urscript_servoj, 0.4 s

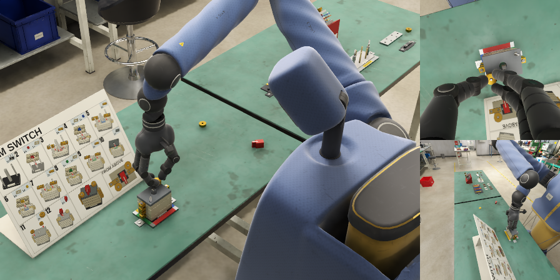R joints 121 15 -104 122 -69 21 120, 556 69 106, 0 1 -100, 21 98 1, 5, tips 0 -15 175, 15 13 177, -15 13 177. Torso joints 559. Base. Camera -477 835 1236, 57 -54 -62, -69 -73 0
servoj([2.1056, 0.2673, -1.8209, 2.1365, -1.1999, 0.3751, 2.0897])
rq_move(246)
set_thumb([0.000, -0.015, 0.175])
set_index([0.015, 0.013, 0.177])
set_middle([-0.015, 0.013, 0.177])
set_torso([0.559])
set_base([0.000, 0.000, 0.0000])

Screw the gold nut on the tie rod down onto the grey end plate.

servoj([2.0698, 0.2711, -1.7831, 2.1359, -1.2423, 0.3616, 2.8228])
rq_move(255)
set_thumb([0.000, -0.009, 0.173])
set_index([0.015, 0.010, 0.176])
set_middle([-0.015, 0.010, 0.176])
set_base([0.000, 0.000, -0.0001])
